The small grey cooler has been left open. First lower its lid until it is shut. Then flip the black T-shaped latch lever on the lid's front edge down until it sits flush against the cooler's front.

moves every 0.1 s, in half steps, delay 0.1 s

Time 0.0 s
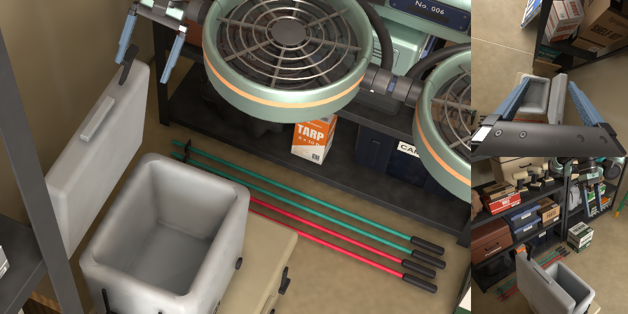C554 R463776492467586461408479532080e525767560

hold
R504500506497500505500
R510498516494500513500
R523500531489500524500
R534502546483502532500
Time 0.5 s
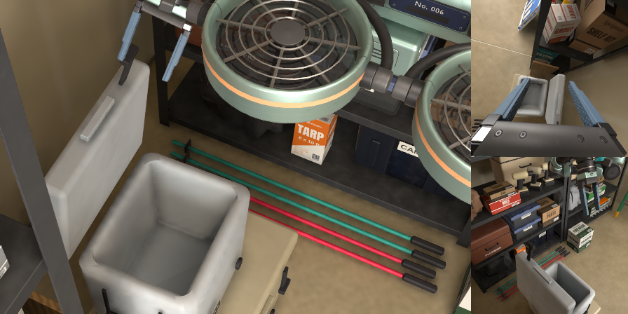C554 R464776495462583459409474533080e528770562

R544514562481508537500
R550528574477512540500
R551540576477518536500
R546552576478524529500
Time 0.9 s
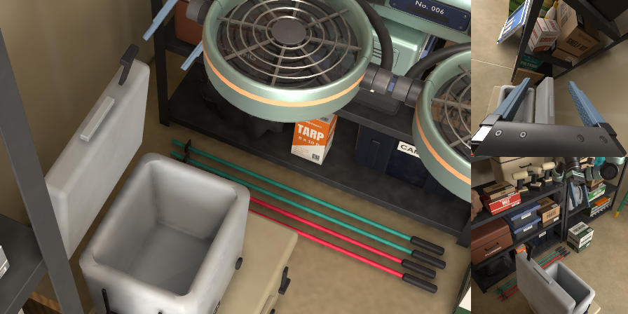C554 R474780509437560451422456545080e552795566

R540562576478528525500
R534568575480532519500
R526570573481536513500
R515570568482538510500
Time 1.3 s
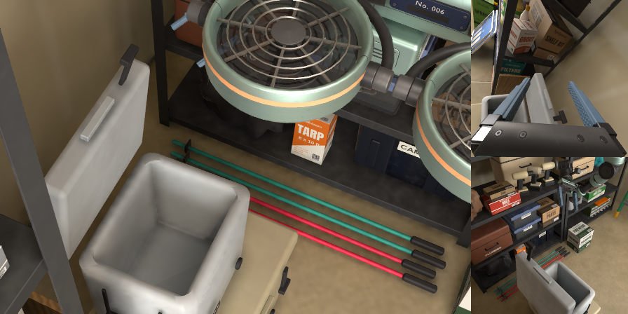C554 R483794526418539460444452567080e573829543

R506570562483540508500
R496566557484542506500
R486560553484544506500
R477558551483546503500e412502362
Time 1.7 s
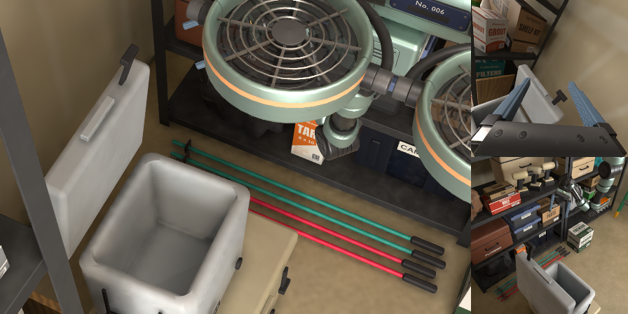C554 R483808540406529483471459587080e565845508

R466556546481548502500e429486372
R455552541479550502500e441474380
R446544537477552503500
R438536529472550503500
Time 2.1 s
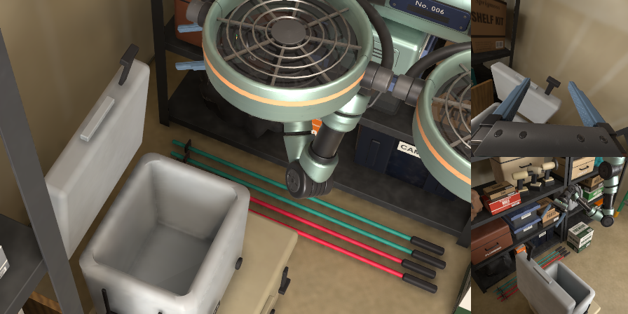C554 R475820549404526514506472596080e548843480

R435530525467546505500e459462431
R445522519469536505500e458466452
R463512514475522506500e467476476
R481506507484512506500
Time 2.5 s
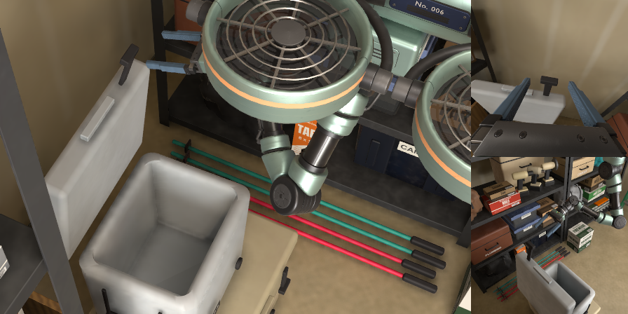C554 R462826554411529535535495593080e539835465

R494502504
R498500499498500499500
hold
R500500500500500500500
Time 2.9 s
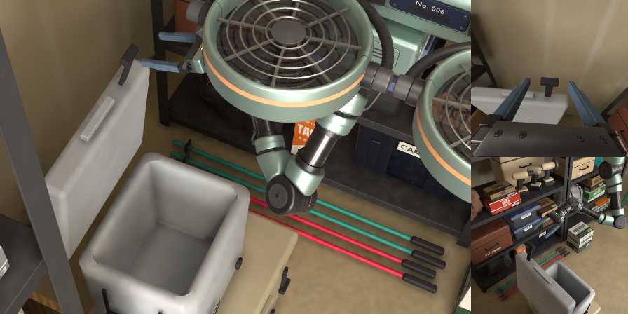C554 R461826555412529537538500592080e537834463

R494506504
R483514508
R468526516
R457540522e492508523
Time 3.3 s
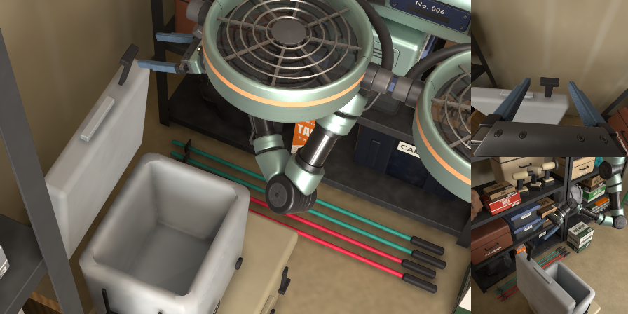C554 R458829556412529537538500592080e537834464

R452544524e486506525
R451540521
R461532517
R473522512
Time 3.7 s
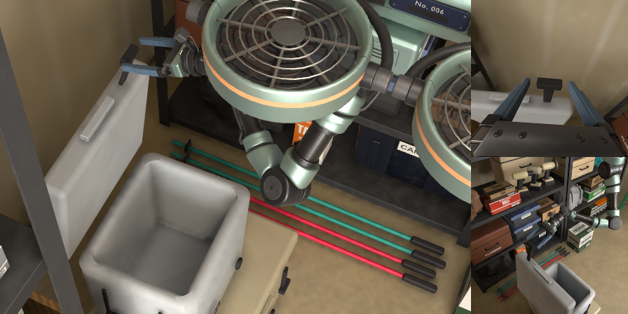C554 R448838561412529536538500592080e535836470

R484512506
R494506504
hold
R500500500500500500460
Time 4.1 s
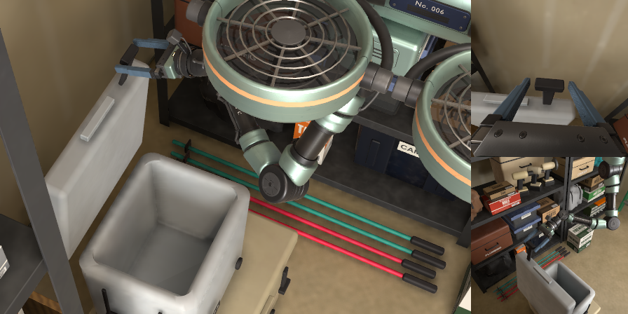C554 R445840562412529537538500592080e534836472

R500498500500500500460
R500498500500500500460
R500500500500500500460
R500500500500500500490
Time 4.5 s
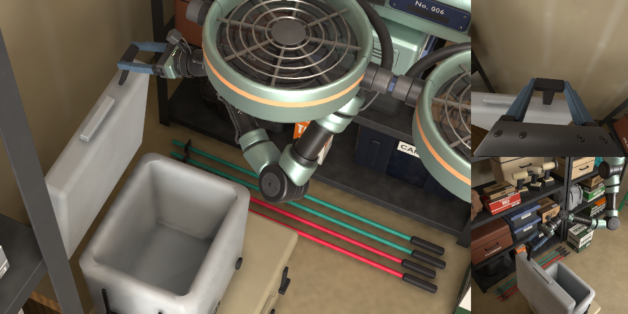C554 R445840562412529537538500592057e534836473

R500500500500500500490
R500500500500500500490
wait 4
R519502493
R538504484499500497500e518498475
R563510474496500494500e521492459
R582518465494500489500e525486446
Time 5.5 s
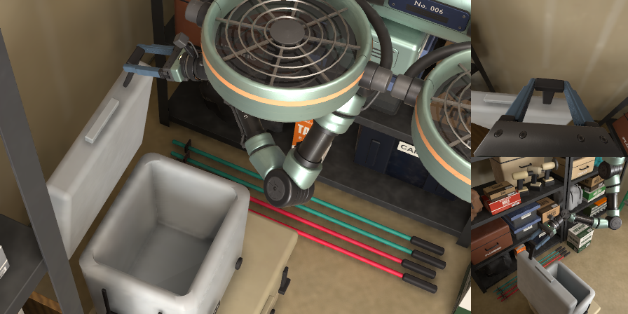C554 R450841560412528537538499592057e537837470

R594524459492500490500e527482442
R596530458494500489500e528478440
R596536458494500489500e526474444
R594540459494498489500e523472449
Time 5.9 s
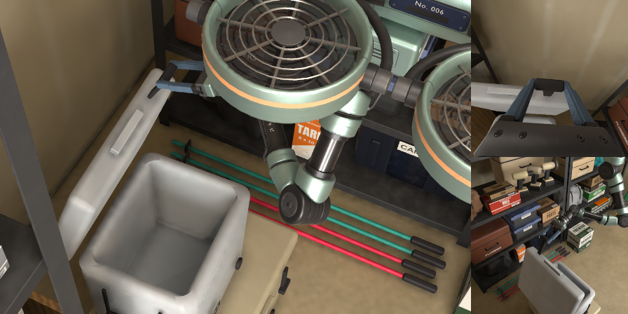C554 R470846551413534536539500592057e543833457

R591544460492500488500e523470455
R591550460492500488500e521472459
R587554463495500487500e519474465
R586558462493498486500e517478473
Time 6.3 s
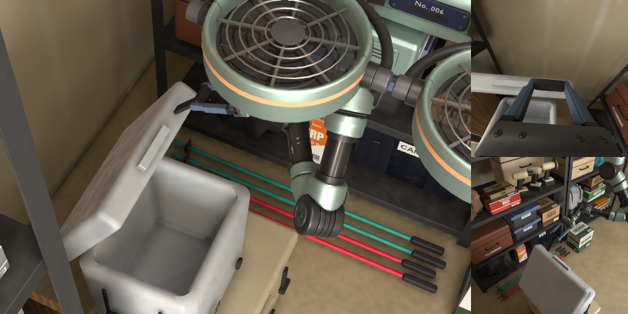C554 R490856543415540535539500592057e549826446

R583564463492498488500e516482479
R580568464492500488500e515486483
R578572465492500488500e514492489
R572576467494500489500e511496494
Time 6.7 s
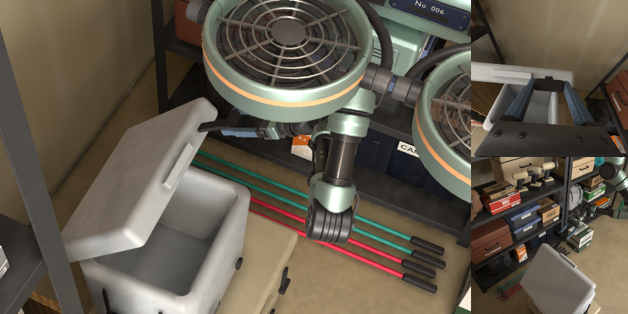C554 R508869536418546535539499592057e553822441

R570578468494500489500e511502501
R567584469e513510506
R562586471495498491500e515514511
R558588474495498491500e514518517
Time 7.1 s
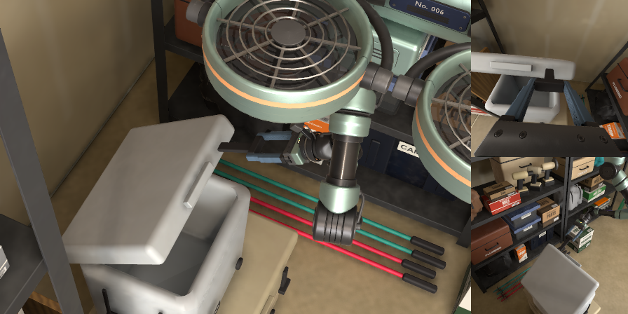C554 R523886529420550534539500592057e556822441

R553592476495500491500e514522522
R550594477495500491500e515526525
R546598477495500491500e513528530
R541600479495500491500e515530535
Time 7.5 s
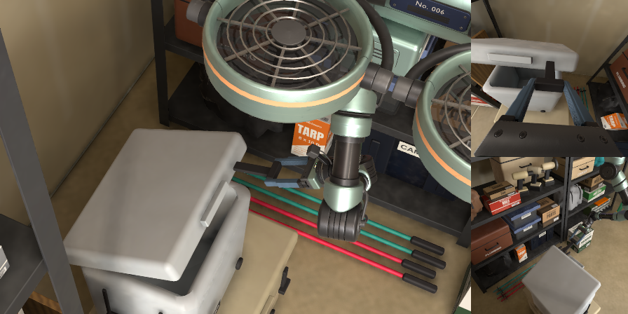C554 R534906525422553533539500592057e560828446

R535602481493500490500e515530540
R532600484493500490500e514532546
R526598486493500490500e512530550
R521594488494500489500e513528552
